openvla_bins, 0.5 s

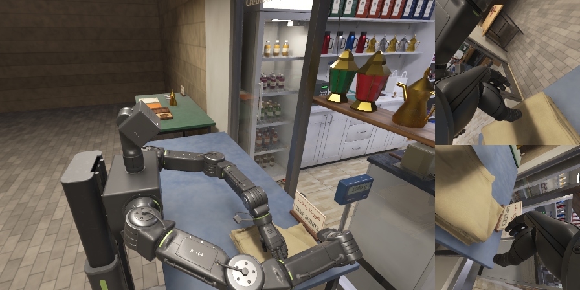R 386 363 810, 40 74 54, -18 -51 84, 51, tips 12 8 105, 18 71 105, 3 71 105, -11 71 102, -23 73 92. L 179 376 783, 14 88 45, -42 -35 83, 51, tips 12 -8 104, 18 -71 105, 3 -71 105, -11 -71 102, -23 -73 91. Base. Camera 835, 0 -90 -43

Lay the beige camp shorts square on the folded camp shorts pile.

110 118 96 130 145 154 169 128 127 128 128 129 128 128 130 128 128 130 128 128 130 128 108 82 184 121 112 122 169 128 129 128 128 127 128 128 127 128 128 127 128 128 127 128 128 128 128
